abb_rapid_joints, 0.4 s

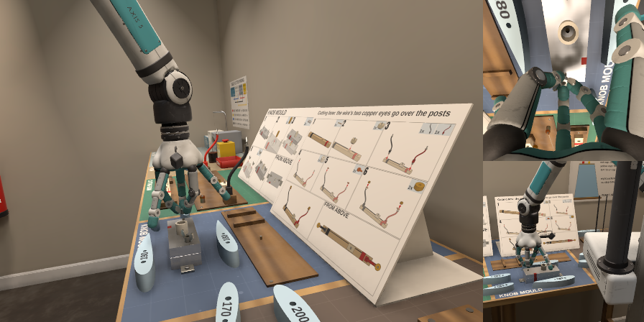R joints -45 47 101 0 32 -89, 440 376 76, 0 -1 -100, -70 71 0, 8, tips 0 -11 146, 94 -31 143, 8 10 147, -7 10 146, -100 -33 140. Torso joints 832. Base. Camera 555 -287 284, 3 98 -17, 100 -4 -7
MoveAbsJ [-44.7,47.1,100.8,-0.3,32.2,-89.5], vmax, fine, tool0;
g_MoveTo 8.3;
Set_thumb [0.0,-11.1,146.2];
Set_index [93.9,-30.8,143.3];
Set_middle [7.7,10.4,146.6];
Set_ring [-7.2,10.2,146.5];
Set_little [-99.7,-32.5,140.1];
Set_torso [831.9];
Set_base [0.0,0.0,0.0];

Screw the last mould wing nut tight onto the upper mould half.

MoveAbsJ [-45.1,47.8,100.9,0.0,31.0,-90.9], vmax, fine, tool0;
g_MoveTo 0.0;
Set_thumb [0.0,2.5,138.2];
Set_index [93.6,-30.7,143.5];
Set_middle [0.0,-0.3,139.3];
Set_ring [1.3,0.8,139.5];
Set_little [-99.6,-32.4,140.6];
Set_base [0.1,0.2,0.0];
